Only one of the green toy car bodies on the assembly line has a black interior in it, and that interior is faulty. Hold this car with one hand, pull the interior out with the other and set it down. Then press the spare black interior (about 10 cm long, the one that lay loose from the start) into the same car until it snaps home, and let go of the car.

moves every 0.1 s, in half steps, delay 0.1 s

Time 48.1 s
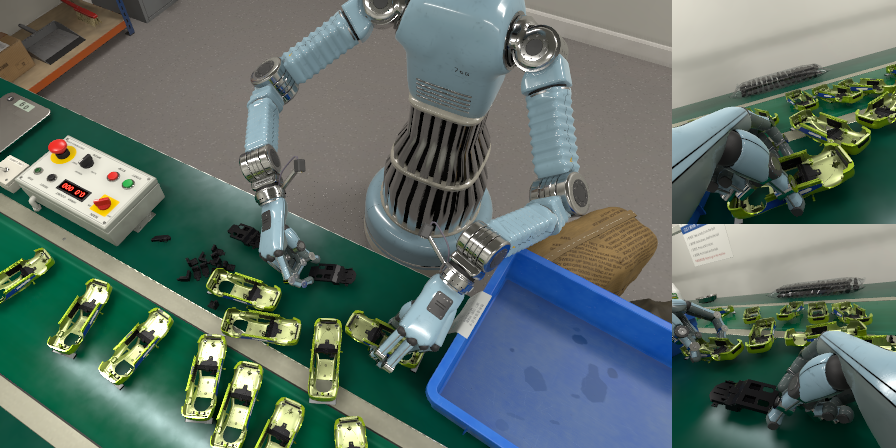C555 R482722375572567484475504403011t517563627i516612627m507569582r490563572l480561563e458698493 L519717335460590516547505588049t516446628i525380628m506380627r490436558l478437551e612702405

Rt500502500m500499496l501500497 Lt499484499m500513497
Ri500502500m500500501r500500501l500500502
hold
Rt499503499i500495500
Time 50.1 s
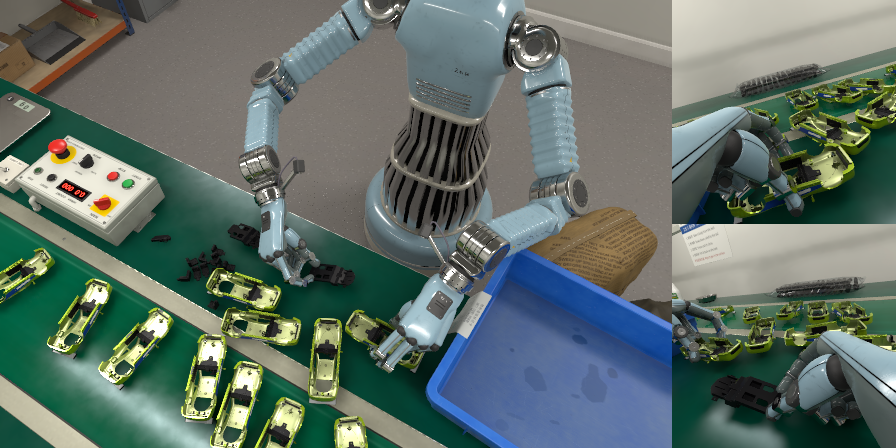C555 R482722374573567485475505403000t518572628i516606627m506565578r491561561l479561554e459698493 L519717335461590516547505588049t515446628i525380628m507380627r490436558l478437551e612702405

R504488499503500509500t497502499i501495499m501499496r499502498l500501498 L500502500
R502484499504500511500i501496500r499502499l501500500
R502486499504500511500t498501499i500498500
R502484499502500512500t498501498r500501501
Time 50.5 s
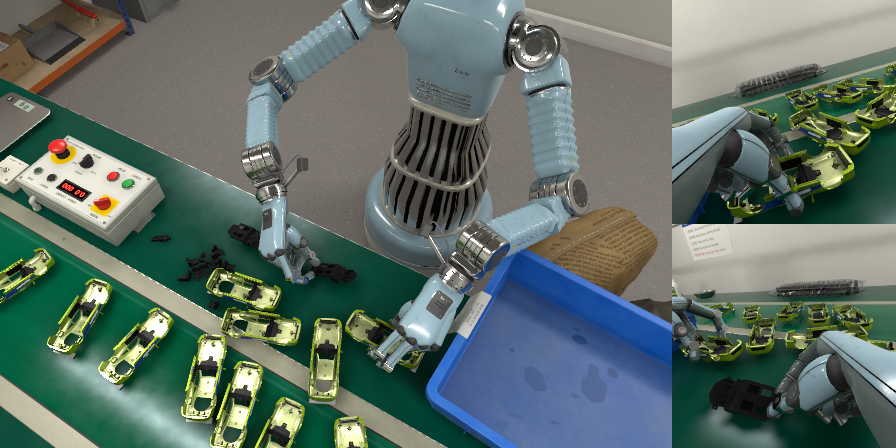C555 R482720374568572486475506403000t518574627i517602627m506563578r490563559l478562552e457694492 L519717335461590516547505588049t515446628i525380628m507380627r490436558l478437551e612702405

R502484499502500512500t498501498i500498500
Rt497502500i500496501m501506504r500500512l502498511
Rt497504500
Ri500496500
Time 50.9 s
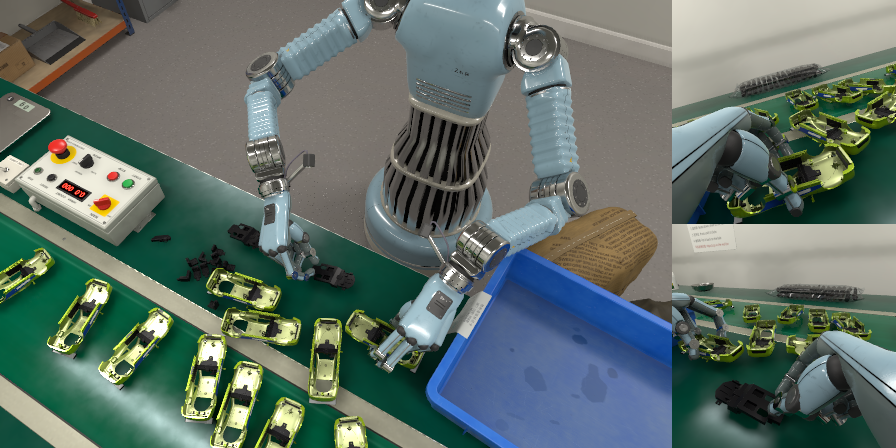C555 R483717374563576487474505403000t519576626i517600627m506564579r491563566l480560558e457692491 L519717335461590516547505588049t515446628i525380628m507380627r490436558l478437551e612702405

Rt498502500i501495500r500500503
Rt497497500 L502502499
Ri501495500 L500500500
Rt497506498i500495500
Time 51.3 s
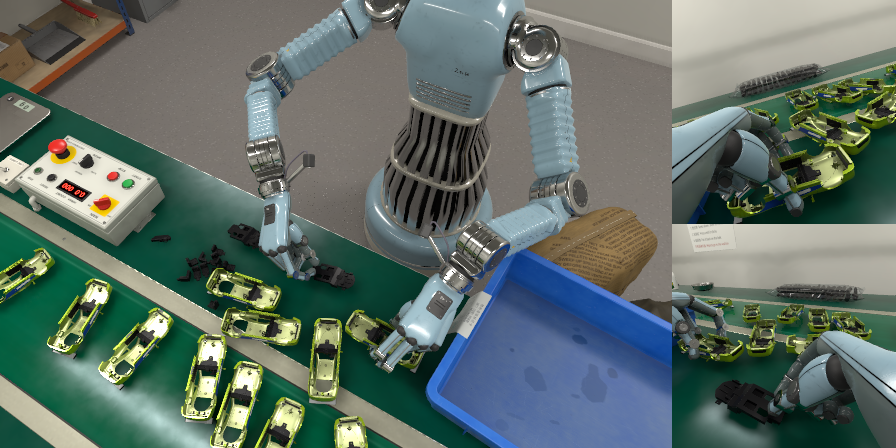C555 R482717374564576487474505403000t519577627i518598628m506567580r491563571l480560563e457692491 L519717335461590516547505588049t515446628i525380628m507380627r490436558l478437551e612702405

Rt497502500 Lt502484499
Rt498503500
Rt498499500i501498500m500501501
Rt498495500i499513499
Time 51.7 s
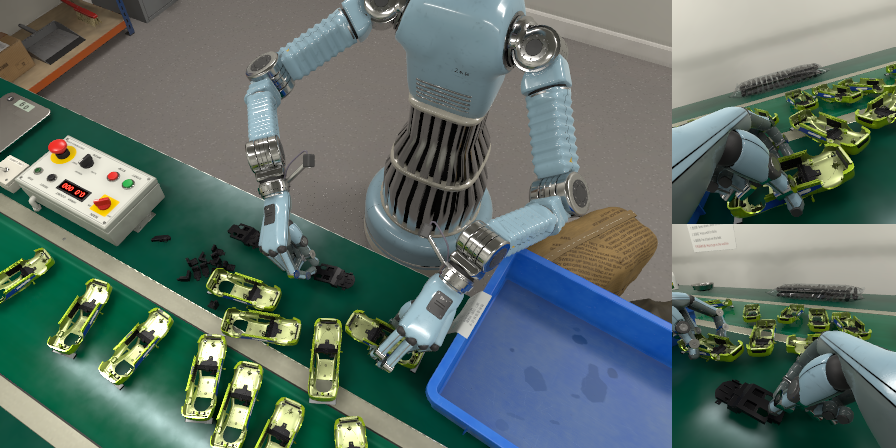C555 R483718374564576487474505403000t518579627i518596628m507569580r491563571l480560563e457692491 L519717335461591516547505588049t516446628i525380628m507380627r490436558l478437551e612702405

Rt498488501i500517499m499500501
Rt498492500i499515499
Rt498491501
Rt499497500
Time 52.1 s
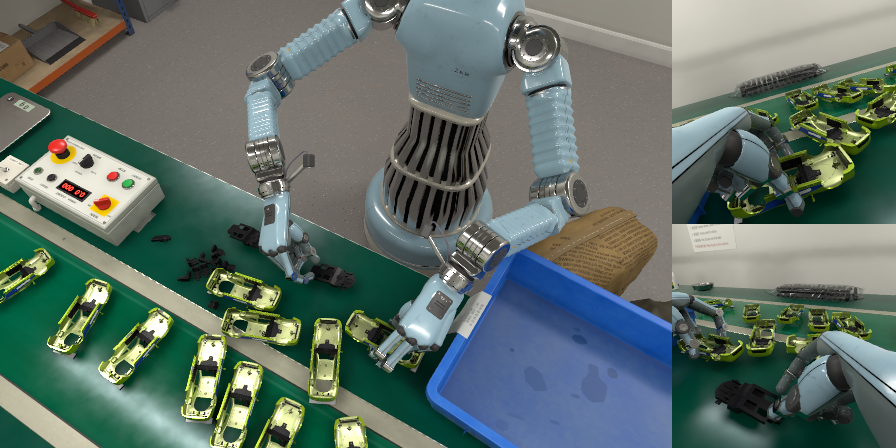C555 R483717374564576487474505403004t517570627i518612627m506569581r491563571l480560563e457692491 L519717335461591516547505588049t516446628i525380628m507380627r490436558l478437551e612702405

Rm501500500
Rt500500499
Rt501503498i499500500
R501502502497506499500t500500499m501499500
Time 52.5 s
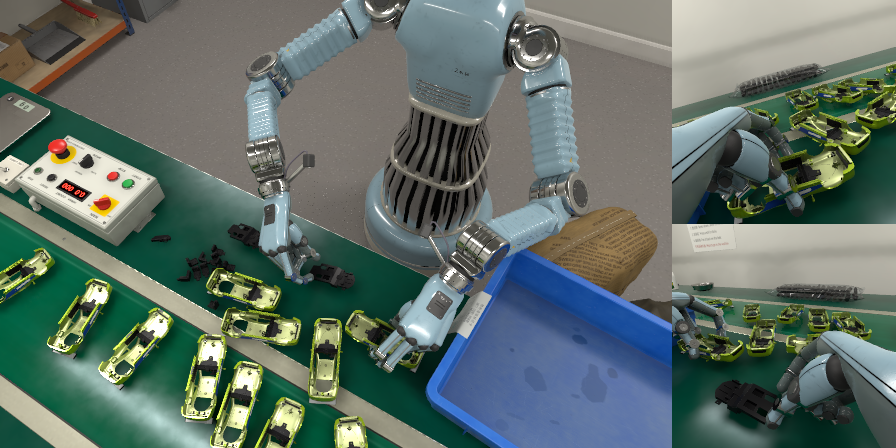C555 R482717374564576487474505403009t517565628i517612627m506570581r491563571l480560563e457692491 L519717335461591516547505588049t516446628i525380628m507380627r490436558l478437551e612702405

R502510506494516496500t499500499
R503514508494522496500
R502512506494520496500
R501508504496514495500
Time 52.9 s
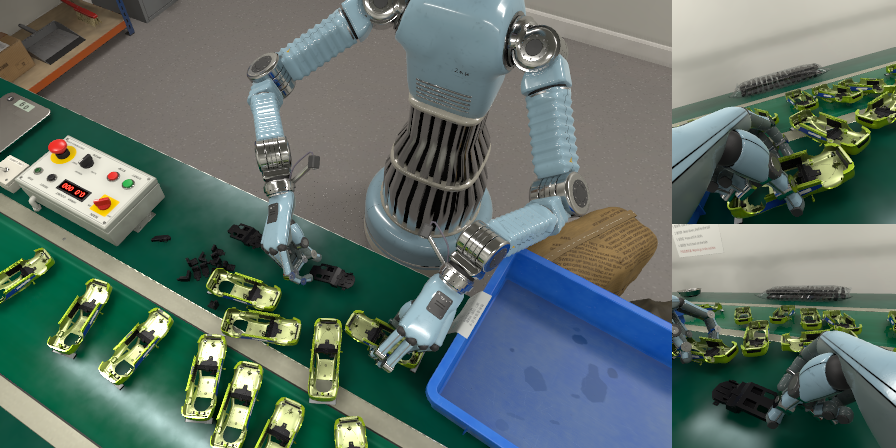C555 R483719375563574479465503406010t517565627i516612627m507570581r491563571l480560563e457695494 L519717335461591516547505588049t516446628i525380628m507380627r490436558l478437551e612702405

R501508504
R501510502
R502510499t499501500m500499500
hold
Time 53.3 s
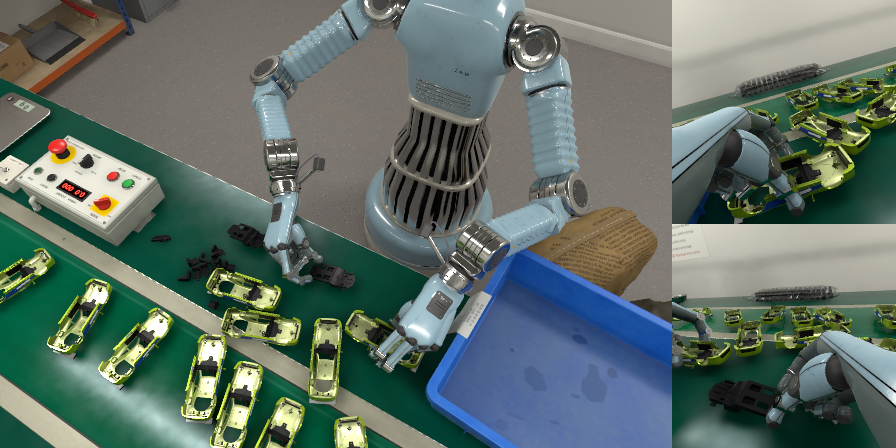C555 R483722375563573473459502409010t517564627i516612627m507570581r491563571l480560563e458699496 L519717335461591516547505588049t516446628i525380628m507380627r490436558l478437551e612702405

R500502500
Rt499504500i500495500
Rm500499500
Ri500495500
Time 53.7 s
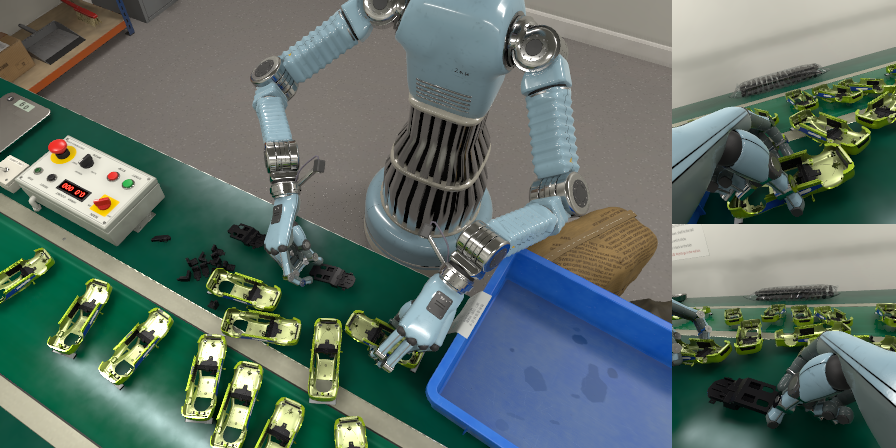C555 R483722375563573473459502409007t517566627i516610627m507570581r491563571l480560563e458699496 L519717335461591516547505588049t516446628i525380628m507380627r490436558l478437551e612702405

Rt500504500i500497500
Rt499504501i500499500
Rt499505500i500496499m500499497r500500497l500501497
Rm501499496r500499496l501500496
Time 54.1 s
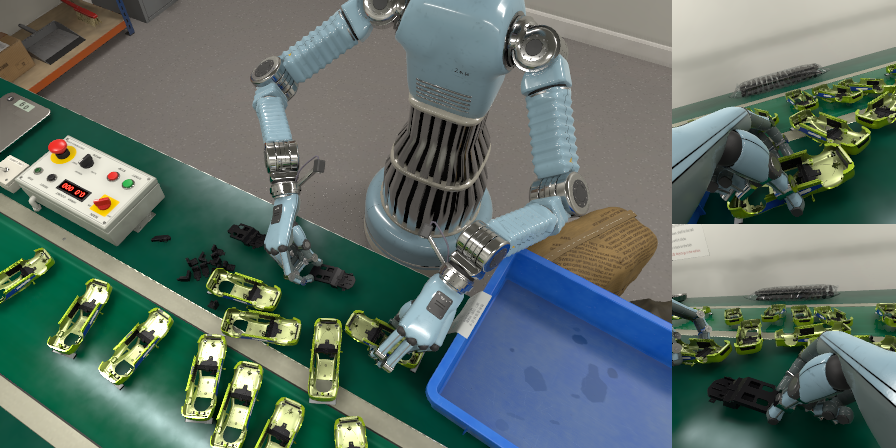C555 R483722375563573473459502409001t518571628i516608627m506569582r491563571l480560563e458699496 L519717335461591516547505588049t516446628i525380628m507380627r490436558l478437551e612702405

Rm501499496
Ri501495500m501499496r500500496l501500496
Rt498502500m501499496r500500496 Lt500484499
Rt498501500i501497500m501499496l501500497
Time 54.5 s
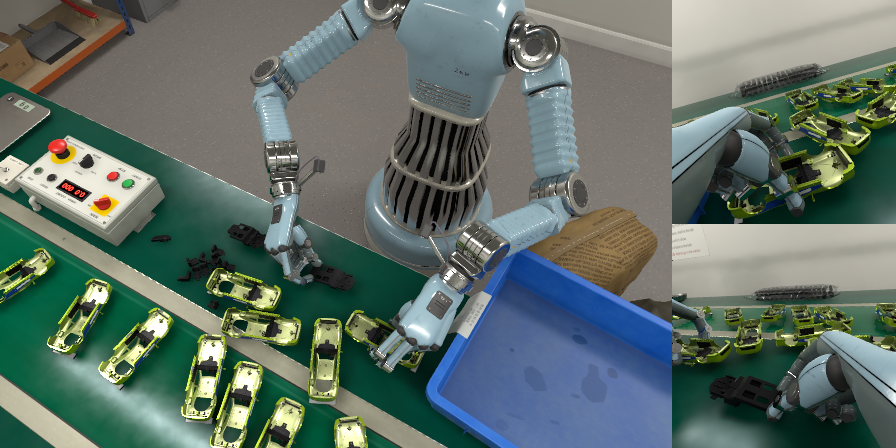C555 R483722375563573473459502409000t518572628i516608627m507566581r491563566l480560558e458699496 L519717335461591516547505588049t516446628i525380628m507380627r490436558l478437551e612702405

Ri501496499m501499496r499500497l500501497
Rt498504499i501494499r499501497
R501498502t498505498i501492498m501499496r499501497l500501497
R501490502499502504500t498506498r500501497l500501497
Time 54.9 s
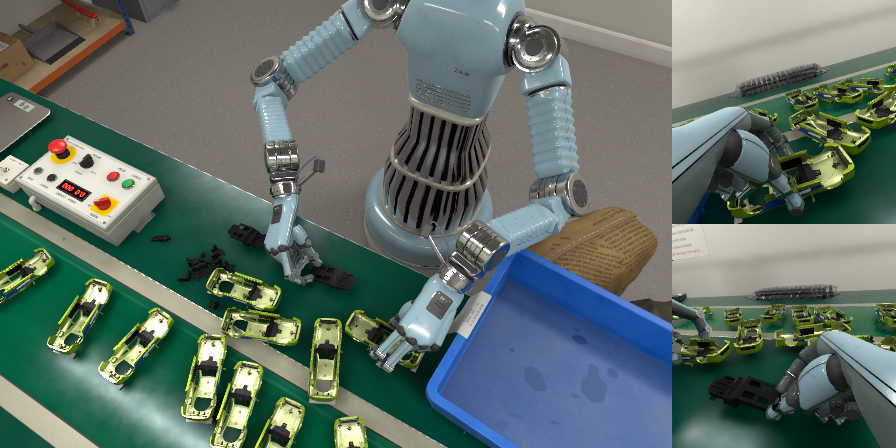C555 R483722375563573473459502409000t518571628i517607627m507565581r490563562l479562554e458699496 L519717335461590516547505588049t515446628i525380628m507380627r490436558l478437551e612702405

R500482500501502508500i501492499r500501497
R502480499503500508500t498506498m501499496r500501497l500501498
R502480499503500508500
R501478502503502509500r499501498
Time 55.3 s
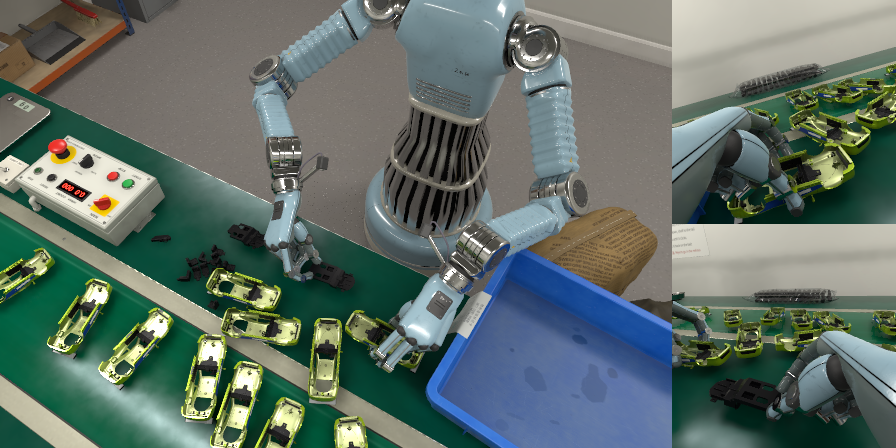C555 R483719375560575473458501409000t518572628i517607627m507564581r491564559l478563552e457698495 L519717335461591516547505588049t515446628i525380628m507380627r490436558l478437551e612702405

R503474501504502511500
R504468499505500513500
R504464499506500515500
R504460499504502516500
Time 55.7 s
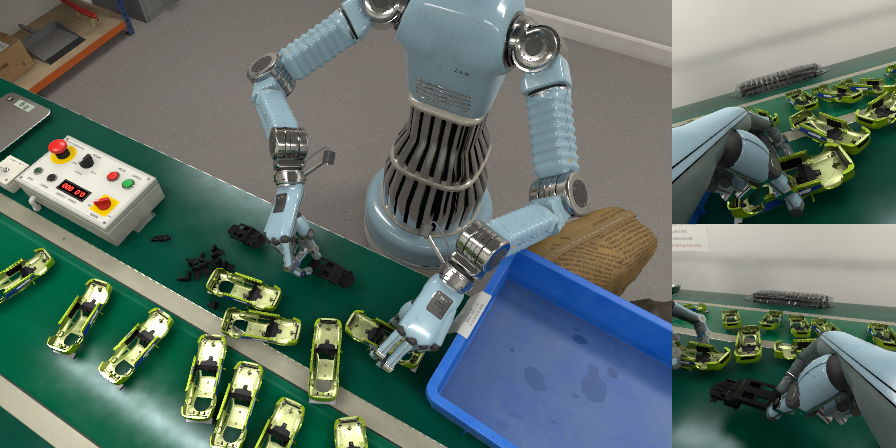C555 R483713375552582476457500410000t518572628i517607627m506564581r490564558l478563551e456692492 L519717335461591516547505588049t515446628i525380628m507380627r490436558l478437551e612702405

R504460499504502518500t498506498i501491498m501499495e493464481
R503460501506500517500e495462481
R503462501506500515500e498468482
R502476499503500509500
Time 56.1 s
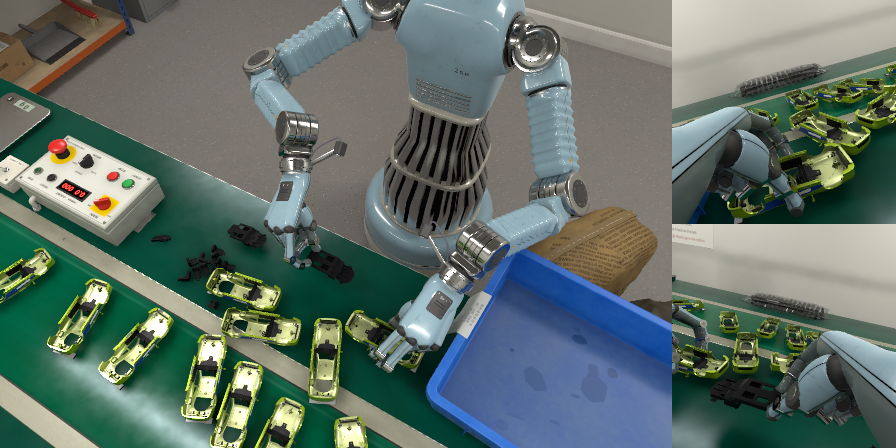C555 R483706375542588478456498410000t518572628i516606627m506563581r490564558l478563551e456687489 L519717335461591516547505588049t515446628i525380628m507380627r490436558l478437551e612702405

hold
hold
hold
R509500490
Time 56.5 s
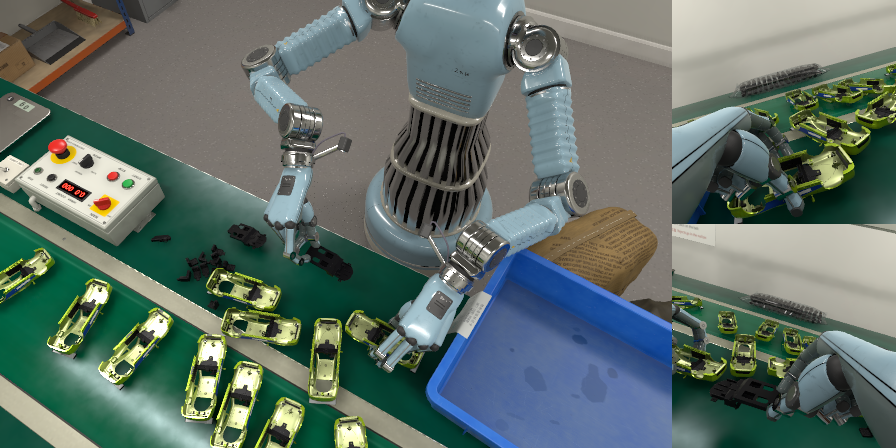C555 R483703375538590479456498410000t518572628i516606627m506563580r490564558l478563551e455684487 L519717335461591516547505588049t515446628i525380628m507380627r490436558l478437551e612702405

R515500477498500501500
R520498463497500503500
R526496454495500504500
R529496451495500504500
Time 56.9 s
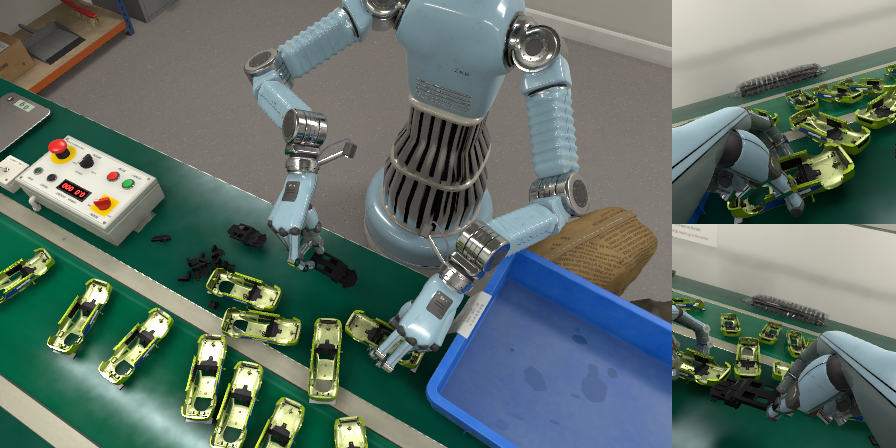C555 R486703369537590478457496410000t518572628i516606627m506563580r490564558l478563551e460685480 L519717335461591516547505588049t515446628i525380628m507380627r490436558l478437551e612702405

R529498451496500506500
R529498451496500506500
R529496451495500504500
R529498451495500504500
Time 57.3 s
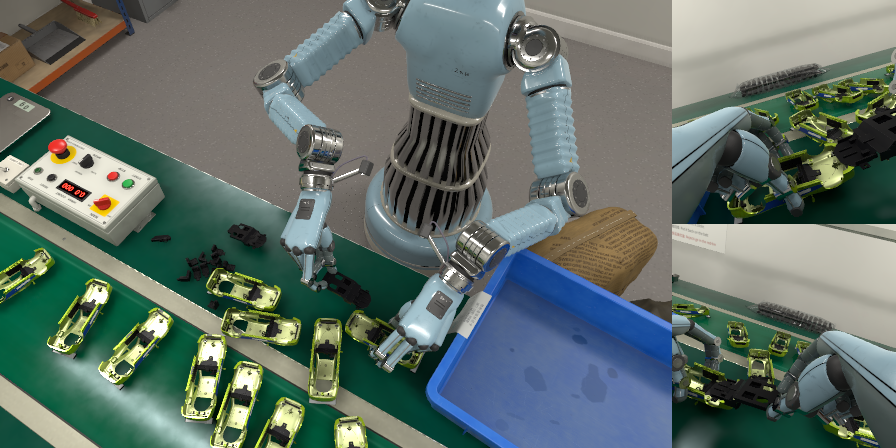C555 R493702357534591476457492410000t518572628i516606627m506563580r490564558l478563551e467685470 L519717335461591516547505588049t515446628i525380628m507380627r490436558l478437551e612702405

R527500452495500504500
R521506465497500503500
R513514478497500503500
R507512489t497507498
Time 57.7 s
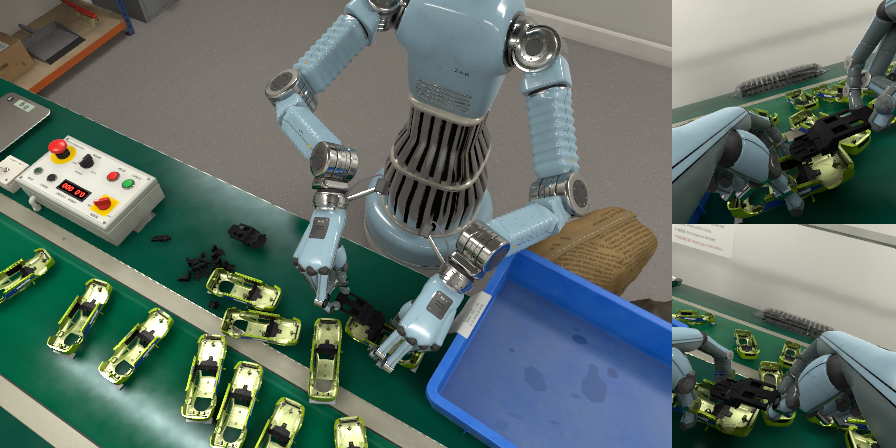C555 R498703348532591474458489410000t518572628i516606627m506563580r490564558l478563551e473685463 L519717335461591516547505588049t515446628i525380628m507380627r490436558l478437551e612702405

hold
hold
hold
R512508493501500502500
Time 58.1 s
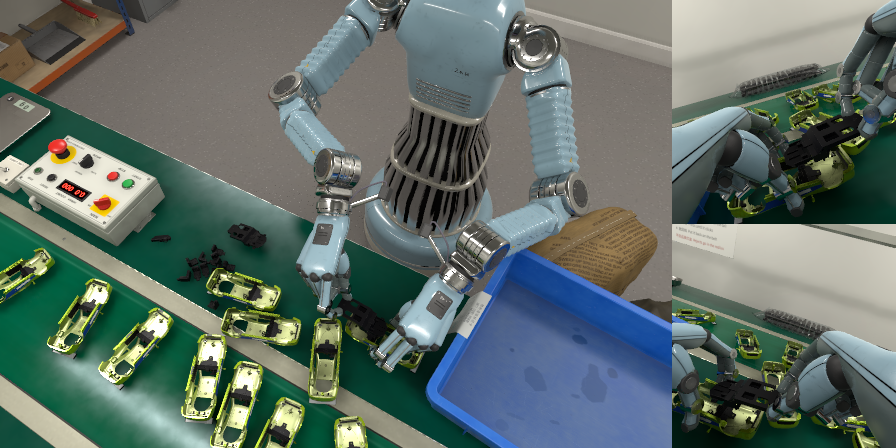C555 R498705347531591474458488410000t518572628i516606627m506563581r490564558l478563551e473685463 L519717335461591516547505588049t515446628i525380628m507380627r490436558l478437551e612702405

R524516485502502506500
R529512481e522496479
R528506483e519494482
R525504487
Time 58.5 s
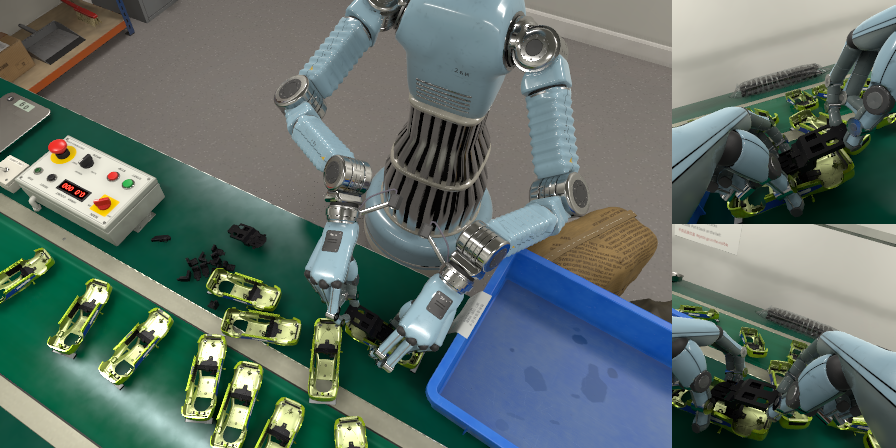C555 R503707344529592474458488410000t518572628i516606627m506563581r490564558l478563551e478685459 L519717335461590516547505588049t515446628i525380628m507380627r490436558l478437551e612702405

R527500486
R524502489
R523504492
R517508494
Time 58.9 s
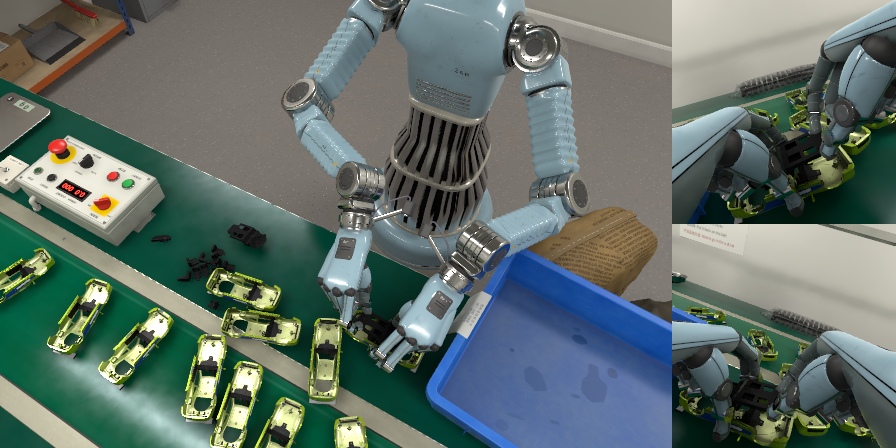C555 R508708341529592474457488410000t518572628i516606627m506563581r490564558l478563551e482685456 L519717335461590516547505588049t515446628i525380628m507380627r490436558l478437551e612702405

R511512496
R508514497
R506514498
R504512499
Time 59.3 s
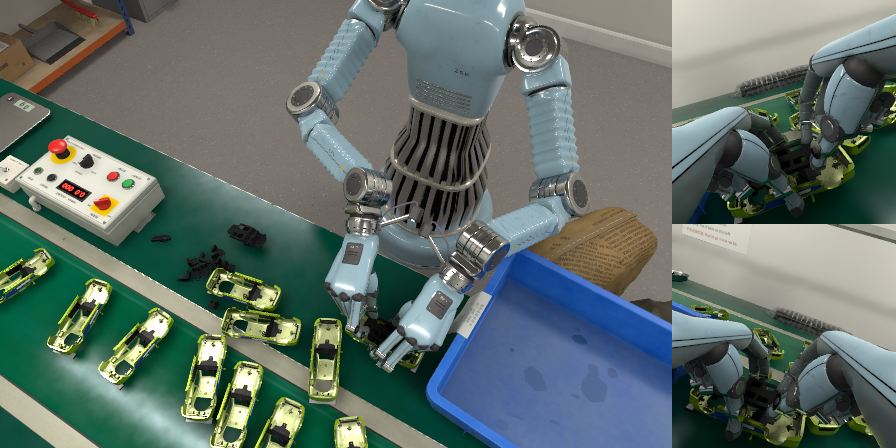C555 R511710340529592474457488410000t518572628i516606627m506563581r490564558l478563551e484686455 L519717335461590516547505588049t515446628i525380628m507380627r490436558l478437551e612702405

R500510500
R500508500
R500506500
R500504500
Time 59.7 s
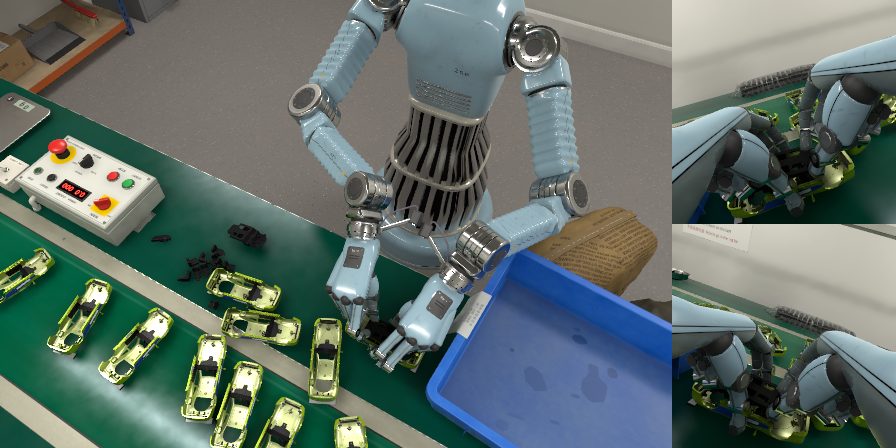C555 R511713340529592474457488410000t518572628i516606627m506563581r490564558l478563551e485687456 L519717335461590516547505588049t515446628i525380628m507380627r490436558l478437551e612702405

hold
hold
hold
hold
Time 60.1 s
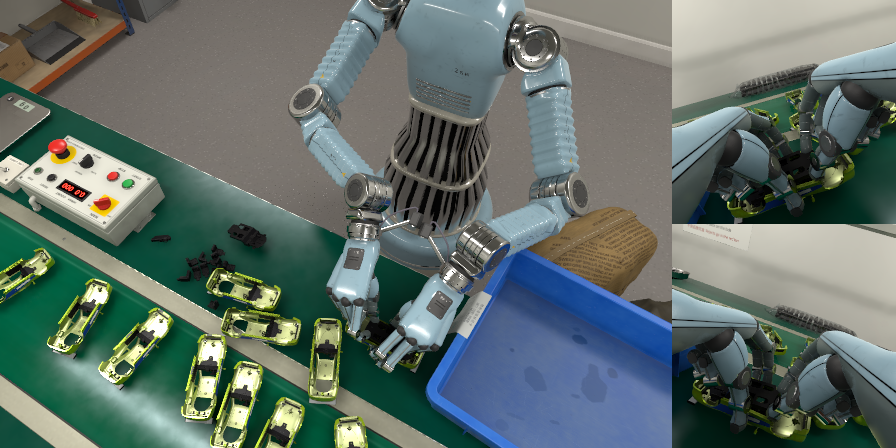C555 R511713340529592474457488410000t518572628i516606627m506563581r490564558l478563551e485687456 L519717335461590516547505588049t515446628i525380628m507380627r490436558l478437551e612702405

hold
R499496503
hold
hold
R500500500t496507497i502491499
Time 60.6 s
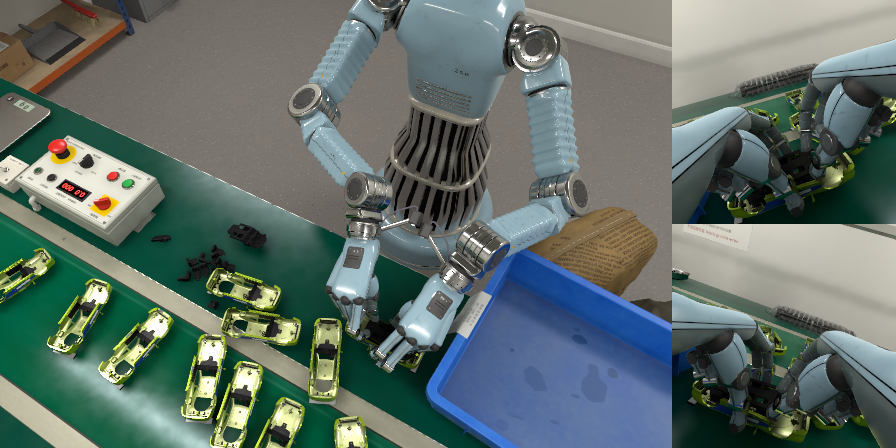C555 R511713340529592474457488410000t518572628i516606627m506563581r490564558l478563551e484687456 L519717335461590516547505588049t515446628i525380628m507380627r490436558l478437551e612702405

hold
Rt497505498i501493499m501499497
Rt499501500i500497500m501500499
Rt500499500i499501499m500501500
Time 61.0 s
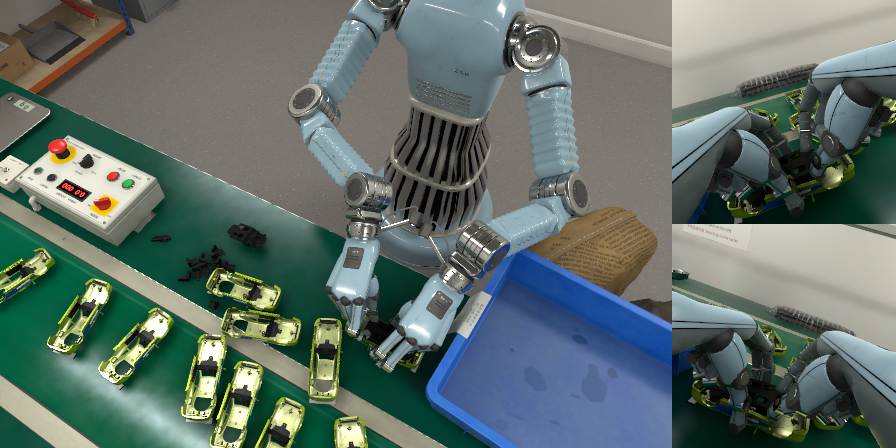C555 R511713340529592474457488410000t518572628i516607627m506563581r490564558l478563551e484687456 L519717335461590516547505588049t515446628i525380628m507380627r490436558l478437551e612702405

Rt500497499i500503500m500501500
Rt500499499
Rt499498499
hold
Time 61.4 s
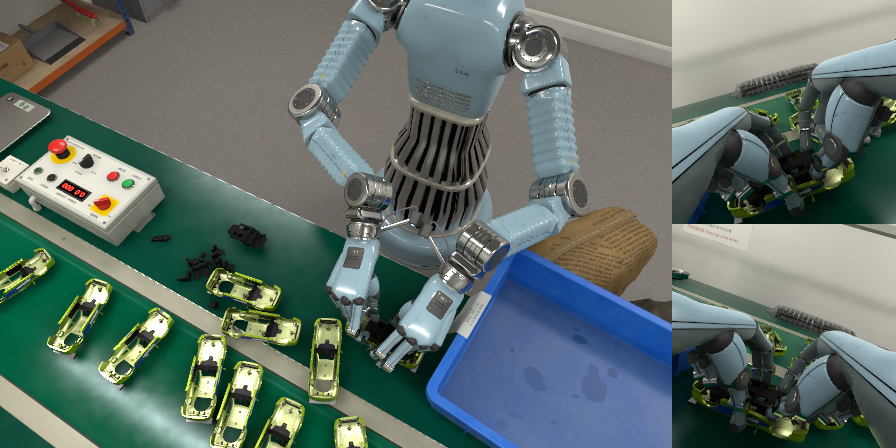C555 R511713340529592474457488410000t518570627i516610627m506563581r490564558l478563551e484687456 L519717335461590516547505588049t515446628i525380628m507380627r490436558l478437551e612702405

Rt499498500
Rt500499498
Rt500503497r501500501l499500501
R498500501t500503498
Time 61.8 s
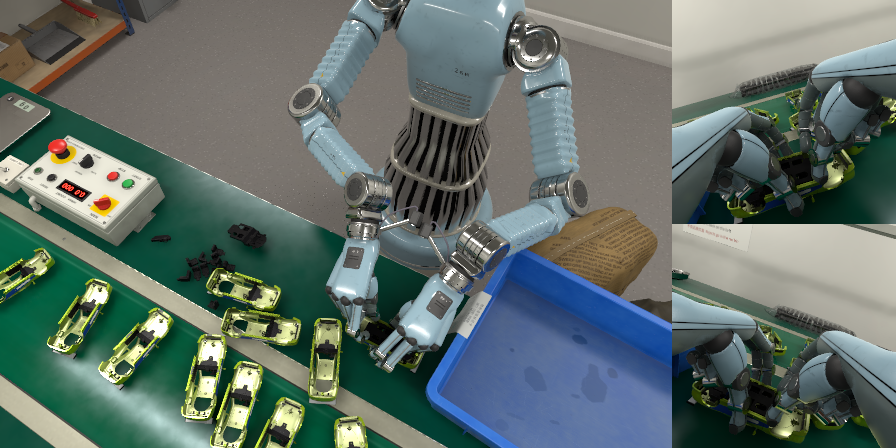C555 R511713340529592474457488410004t518567627i516610627m506564581r490564558l478563551e484687456 L519717335461590516547505588049t515446628i525380628m507380627r490436558l478437551e612702405

R492500503500502494500t499502500m501500499r501500502l500499503
R485498506500506487500t498499500m501502500r500500505l501499504
R484498508501508485500r500499505l502498507
R486500507502508487500t498499500m500503500r499499509l502500504
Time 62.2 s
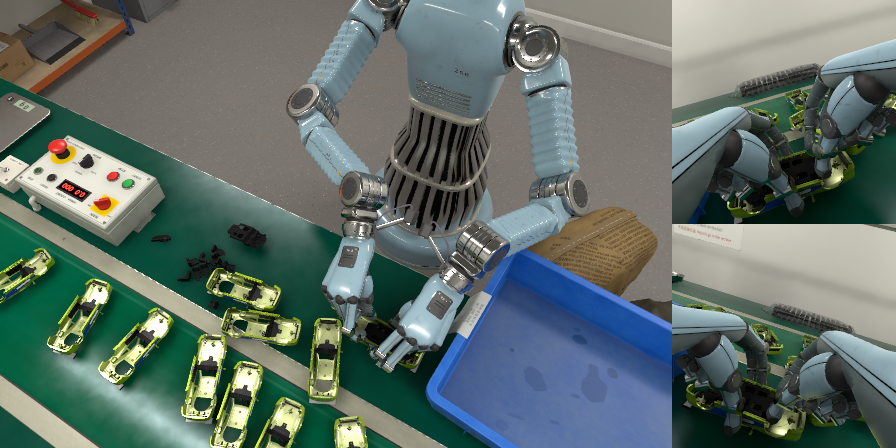C555 R509713341535590473453492412002t518569626i516610627m507566581r491564563l478561556e483688457 L519717335461591516547505588049t515446628i525380628m507380627r490436558l478437551e612702405

R491500503501504491500
Rr500500506l501500502
Rm500502501r500500503l500500502
Rr500500502
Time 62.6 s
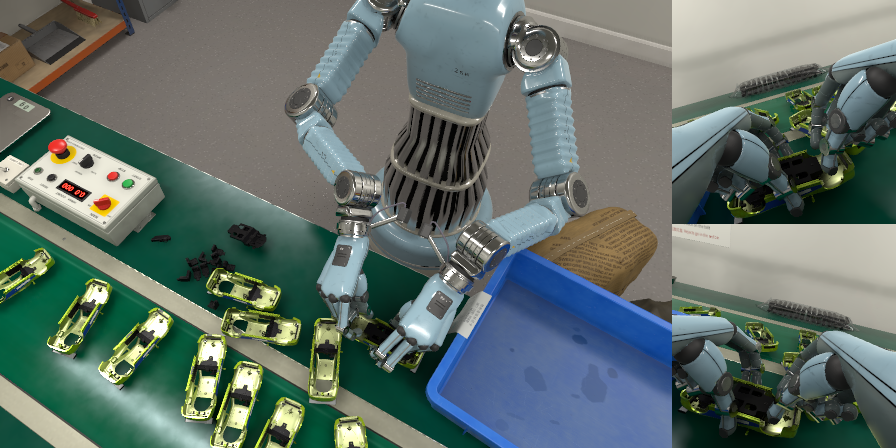C555 R508713341538588473452494413003t518569626i516610627m506567581r491563570l479561560e482689458 L519717335461590516547505588049t515446628i525380628m507380627r490436558l478437551e612702405

R501498502t498500502i500495500l501499503
R510494498495502493500t498503500r500500501
R521492492489504487500t498504500i500495500
R527494488487502488500t499503499
R529498487488502491500 Lt502484500m500513498
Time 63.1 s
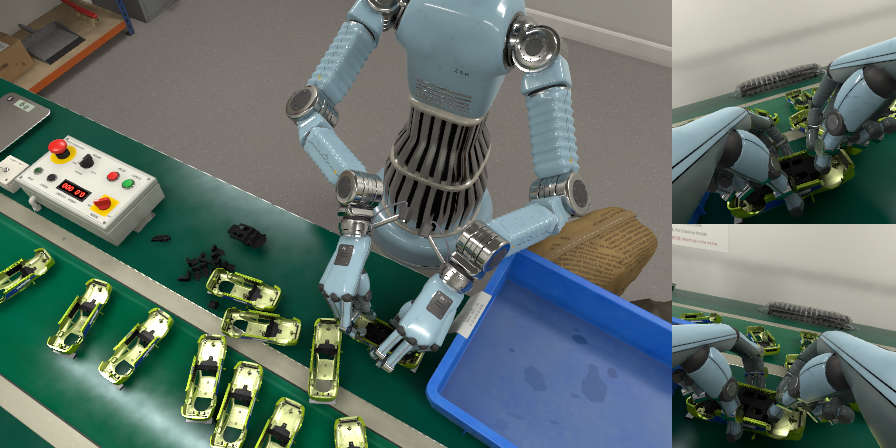C555 R511711340543584468450493414000t517573627i516606627m506568581r491563572l479560563e484692458 L519717335461591516547505588049t515446628i525380628m507380627r490436558l478437551e612702405

R525502487491502493500t499501500i500499500
R524506489493502494500t499498501i501497500m501501498r500500498l501500499e515506494
R512510493t498497502i500498500m501501500r500501500l501500500
R508510497t499498501i500499500m500502500
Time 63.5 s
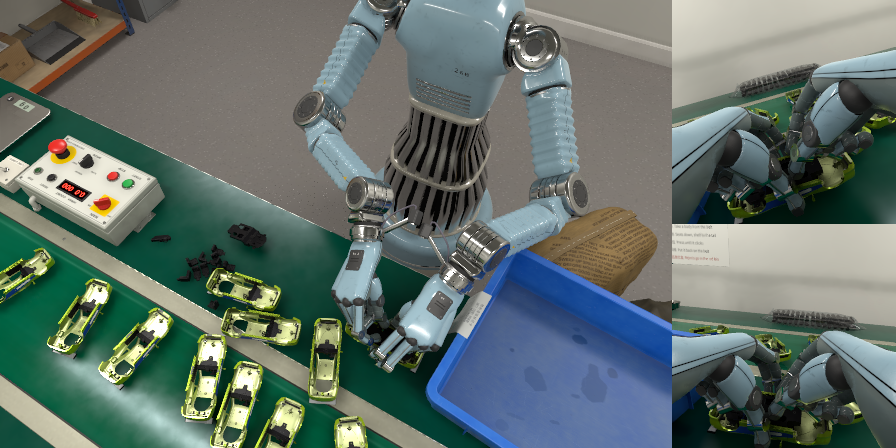C555 R516712337546580462448490415000t518575627i517605628m507567582r491563571l480560562e487693457 L519717335461591516547505588049t516446629i525381628m507380627r490436558l478437551e612702405

R504510499t498496500i500499500
R502510499t497495499i500499500
R502512499t497496499
R500514500t497497499
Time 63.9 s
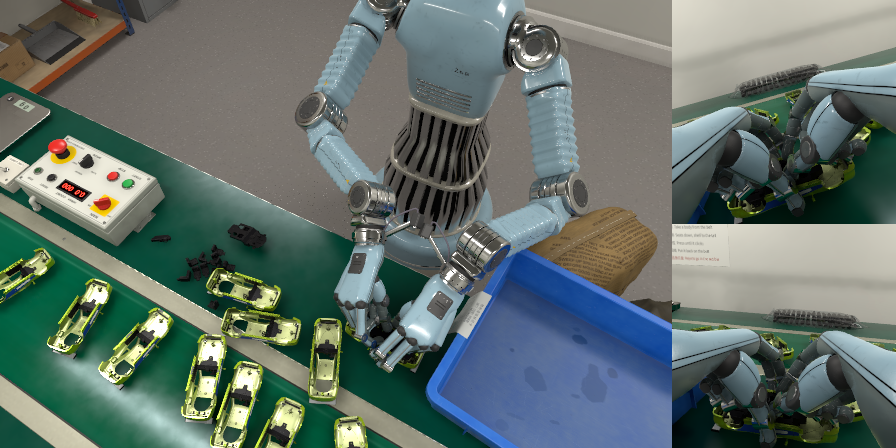C555 R517713337547580462448490415000t518575626i517605628m506568581r491563572l480560563e488694457 L519717335460590516547505588049t516446629i525381628m507380627r490436558l478437551e612702405

R500518500t497497500
R500520500t496497501
R500520500501502502500t497498501
Rt499501500i500496499m500500499r499500498l500500499
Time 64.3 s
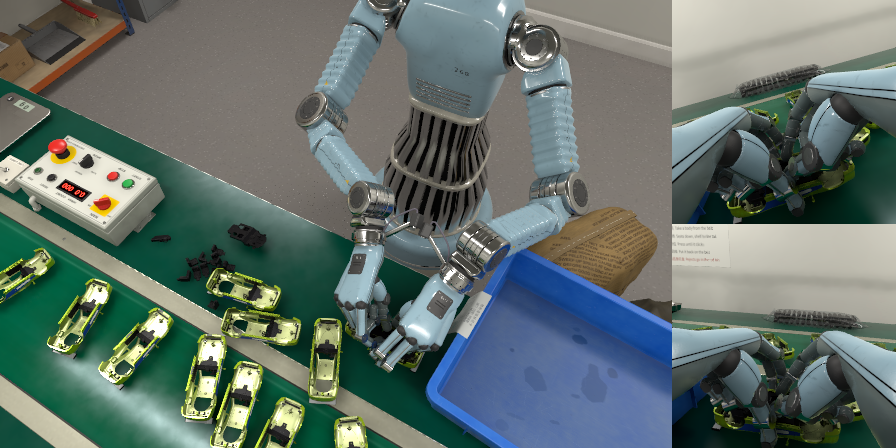C555 R517713337547580462448490415000t517575625i517605628m507569581r491563572l480560563e488694457 L519717335460590516547505588049t516446629i525380628m507380627r490436558l478437551e612703405

Rt499503500i500494499m501499496r499499496l501500496
hold
R500514500t498498502i499501501m500500502r500500501l501500502
R498504501505500502500t498496501m500500502l500500502
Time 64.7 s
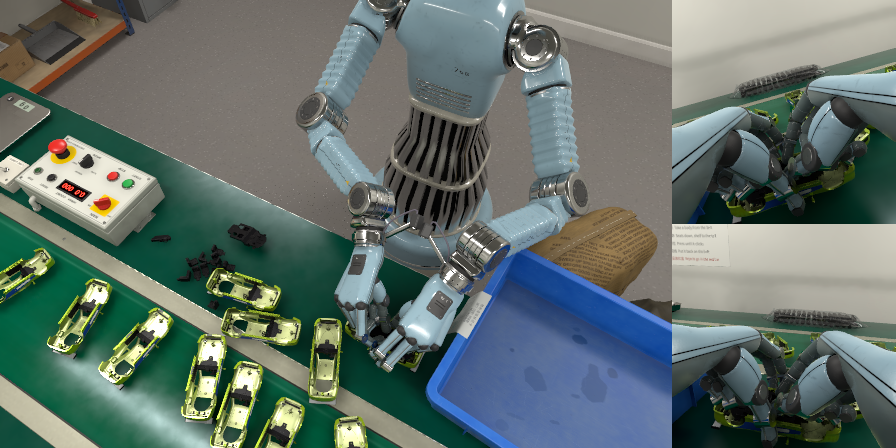C555 R517714336547579462448489415000t518577625i517601626m507569579r490562569l480561559e488695457 L519717335460590516547505588049t516446629i525381628m507380627r490436558l478437551e612702405

R496494501507498502500t498492502i499509501l500500502
R489486506508498504500t498489500i499512501m500499502l501500501
R483482511508498505500t498493499i499511501
R476486515510498509500t500499497i500505500m500500501
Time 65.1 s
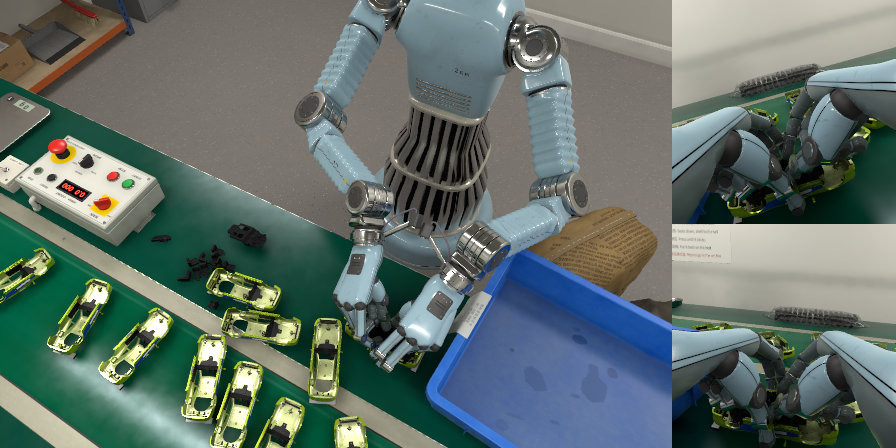C555 R515712337546582466450493414003t516570626i516610628m507569581r491563571l479560562e486691456 L519717335460590516547505588049t516446629i525381628m507380627r490436558l478437551e612702405

R469494520509500514500t500501500i500499500
R472504517507500512500t500497503i500497500
R478512510505500509500t500501501i500497500
R489518506t500505498
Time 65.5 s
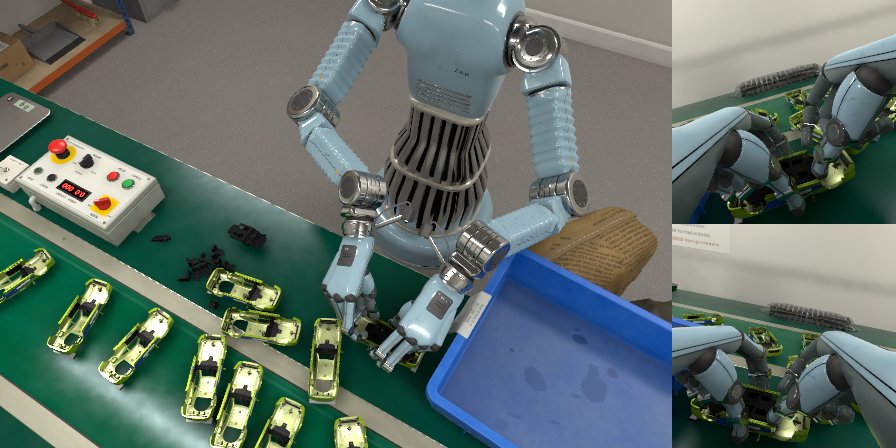C555 R510712341540587471451493413009t516566629i516612628m507571582r491563572l480560562e483689457 L519717335461591516547505588049t516446629i525381628m507380627r490436558l478437551e612702405

R498520501t499503498
R505514496
R507506495t499501499
R506500498
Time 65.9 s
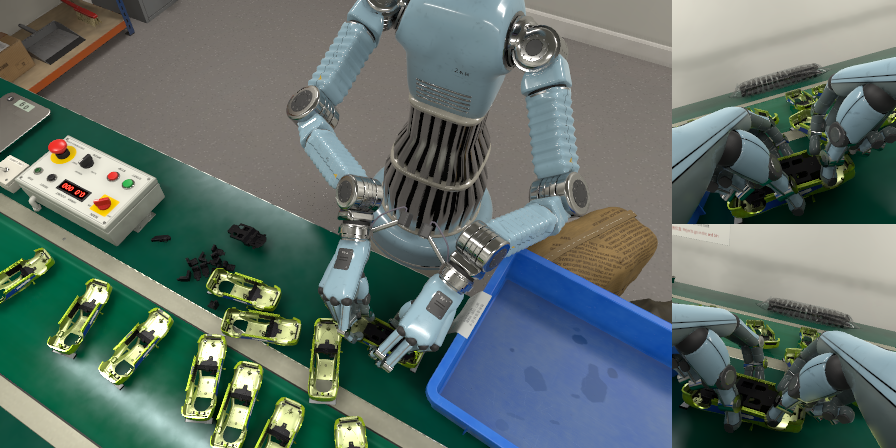C555 R509716341538588472451494413008t517566627i516611628m507571582r491563572l480560562e484691457 L519717335461591516547505588049t516446629i525381628m507380627r490436558l478437551e612702405

hold
R503500501i500497499m500498499
Rt499502499i500496499m500498497r500500497l500500497
Rm500499496r500500496l501500497
Rt500503500i501497500m500499496l501500496
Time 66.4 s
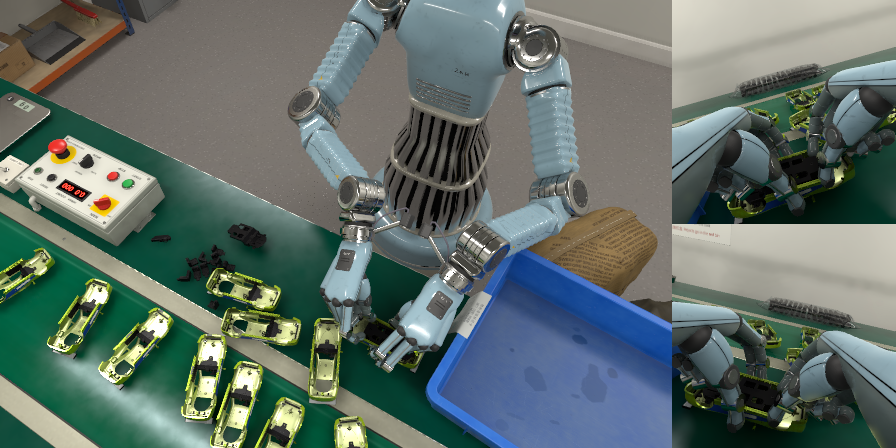C555 R509716341538588472451494413006t517567627i516608627m507570581r491563571l479560562e484691457 L519717335461590516547505588049t516446629i525381628m507380627r490436558l478437551e612702405

Rt500503500m500499496r500500496l501500497
Rt500502500i500498500l500500497
R500496500i500498500m501499496r499501497
R500494500
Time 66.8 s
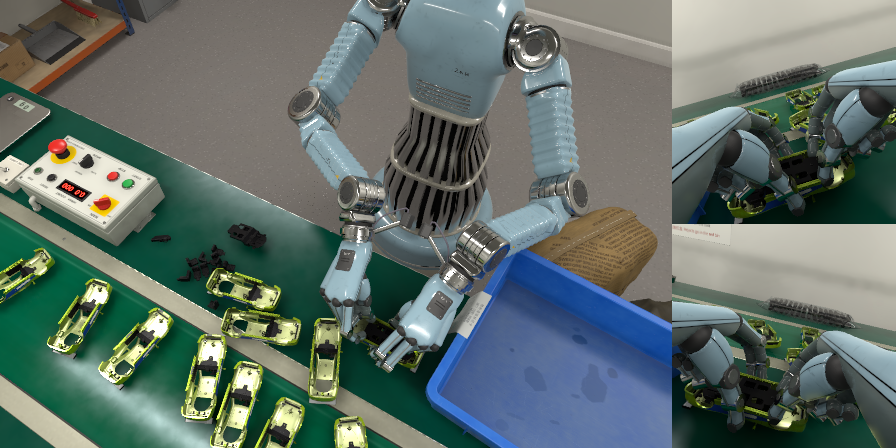C555 R509716341538588472451494413003t517569626i517607627m506570579r491562566l479561557e484691457 L519717335461590516547505588049t516446629i525381628m507380627r490436558l478437551e612702405

R500492500
R503494501l501500500
R503496501i500498500m500499496
hold
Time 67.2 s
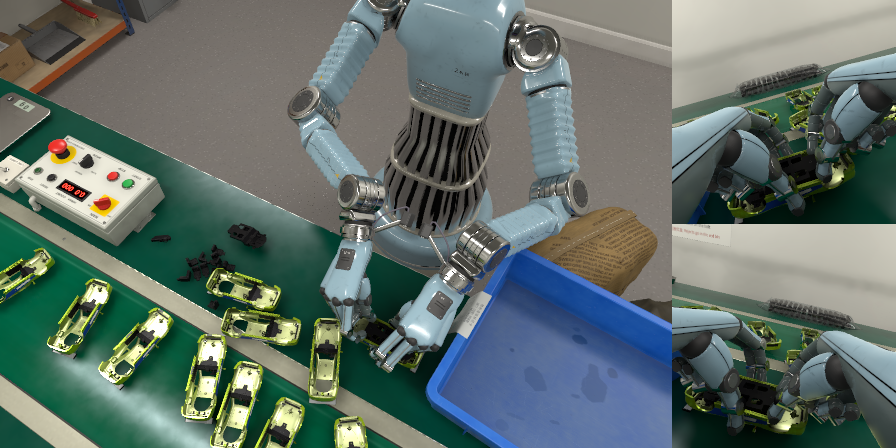C555 R509714341538588472451494413003t518569626i517607627m507570579r490563565l479561556e484690457 L519717335461590516547505588049t516446629i525381628m507380627r490436558l478437551e612702405

hold
R500502500t499502500i500497500m501499496
R500506500503502501500t499503500m500499497r500501499l501500499
Rt500501500i500499500m500500499r500500499l500500499
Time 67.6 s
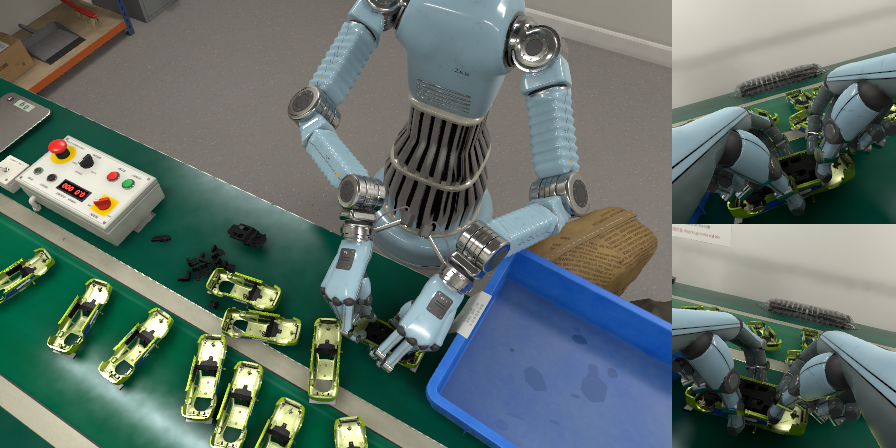C555 R509715341538588472450494413001t518570626i516607628m507569579r490563565l479561556e484690457 L519717335461590516547505588049t516446629i525381628m507380627r490436558l478437551e612702405

R501500502500500500500t500498500i500501500m500501500r500500501l500500501
R499490503497500497500m500501500r500500501l500500501e489496504
R499480504495500493500t499500500i500498500m501500502r500501507l502500507e488494507 Lt500485498m499513498
R508480497493500492500t499505499i501494499m501499500r500500504l502500504
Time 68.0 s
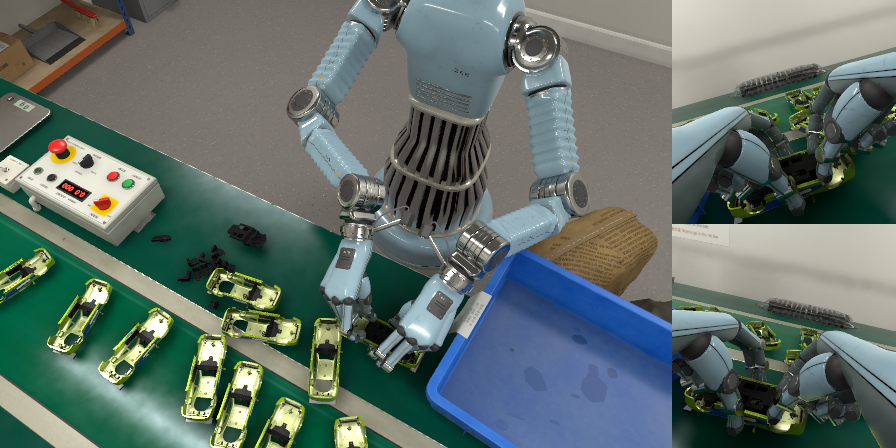C555 R509713341540587471450494413004t518568627i517608628m507570580r491563567l479561558e483689458 L519717335461590516547505588049t516446629i525381628m507380627r490436558l478437551e612702405

R519486489492500490500t499508499i501490498m501499496r500501499l501500499
R529494485492502490500t498501502i500498500m500500501r500500502l501500502
R531498485490502491500t498502501i499501501
R523506487t498502500i500495499m500500499r499500502l501500502
